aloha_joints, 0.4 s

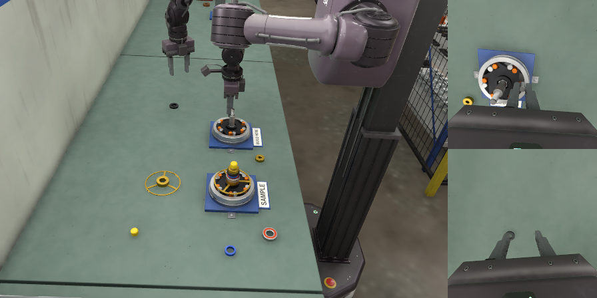R joints 100 36 -120 76 -68 14 9, 567 -264 120, 0 0 -100, -85 -53 0, 52. L joints 91 -2 -111 94 -69 0 7, 367 -70 83, 0 0 -100, 3 -100 0, 12. Torso joints 769. Base. Camera 377 1003 762, 0 -78 -62, -100 -4 5
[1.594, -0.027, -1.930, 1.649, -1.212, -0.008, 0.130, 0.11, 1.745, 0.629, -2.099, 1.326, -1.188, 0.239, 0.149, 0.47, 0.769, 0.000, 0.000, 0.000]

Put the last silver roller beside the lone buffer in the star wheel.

[1.596, -0.017, -1.930, 1.658, -1.211, -0.010, 0.129, 0.08, 1.745, 0.628, -2.099, 1.325, -1.188, 0.240, 0.149, 0.47, 0.769, 0.000, 0.000, 0.000]
